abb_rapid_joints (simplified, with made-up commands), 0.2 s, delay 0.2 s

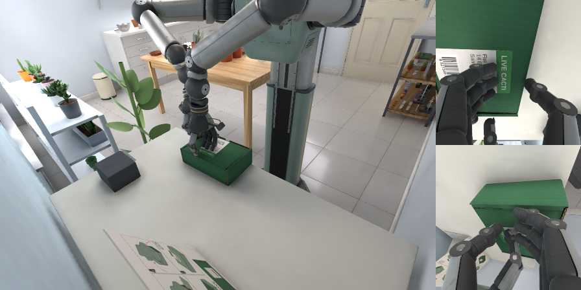R joints 99 45 -125 127 -36 -23 -18, 462 -103 902, 30 35 -88, -95 10 -29, 17, tips 0 -18 144, 23 16 147, 0 16 146, -23 16 146. L joints 102 0 -123 91 -57 7 4, 505 -30 889, 7 0 -100, 100 5 7, 38, tips 0 34 145, 23 -25 145, 0 -22 146, -23 -27 145. Torso joints 772. Base. Camera 948 490 1386, -58 -57 -58, -66 75 -9
T_ROB_R: MoveAbsJ [98.7,45.1,-124.8,126.9,-36.4,-23.2,-18.3], v10, fine, tool0;
T_ROB_R: g_MoveTo 16.8;
T_ROB_R: Set_thumb [0.0,-18.2,144.4];
T_ROB_R: Set_index [23.0,15.9,146.8];
T_ROB_R: Set_middle [0.0,16.3,146.5];
T_ROB_R: Set_ring [-23.0,15.9,146.3];
T_ROB_L: MoveAbsJ [102.0,-0.1,-122.7,91.2,-57.1,6.9,4.1], v10, fine, tool0;
T_ROB_L: g_MoveTo 37.9;
T_ROB_L: Set_thumb [0.0,33.6,145.0];
T_ROB_L: Set_index [23.0,-24.9,145.3];
T_ROB_L: Set_middle [0.0,-22.0,145.5];
T_ROB_L: Set_ring [-23.0,-27.5,145.4];
Set_torso [771.7];
Set_base [0.0,0.0,0.0];

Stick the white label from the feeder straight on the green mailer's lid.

T_ROB_R: MoveAbsJ [98.1,45.1,-125.0,126.7,-35.8,-23.3,-18.8], v30, fine, tool0;
T_ROB_R: Set_thumb [0.0,-18.1,144.4];
T_ROB_R: Set_index [23.0,33.4,151.3];
T_ROB_R: Set_middle [0.0,16.6,145.9];
T_ROB_R: Set_ring [-23.0,16.5,146.3];
T_ROB_L: MoveAbsJ [101.2,0.1,-121.1,99.6,-58.3,1.7,11.0], v200, fine, tool0;
T_ROB_L: g_MoveTo 48.9;
T_ROB_L: Set_thumb [0.0,33.2,144.9];
T_ROB_L: Set_index [23.0,-37.2,147.4];
T_ROB_L: Set_middle [0.0,-33.2,147.5];
T_ROB_L: Set_ring [-23.0,-36.5,147.5];
Set_torso [770.8];
Set_base [-0.2,-0.1,0.0];
